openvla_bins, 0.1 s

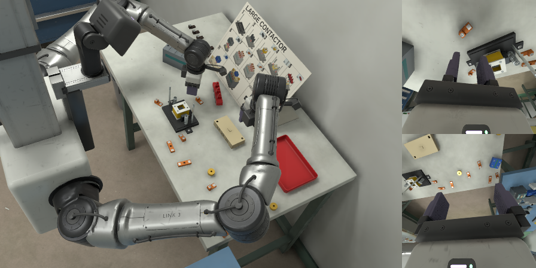R 153 -10 1122, -9 59 81, 45 75 -49, 94. L -30 -175 1486, -11 58 81, -16 79 -59, 37. Base. Camera 1188, 9 -58 -81

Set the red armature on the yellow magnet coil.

128 128 128 128 128 128 255 135 126 132 125 143 148 100 128 128 128
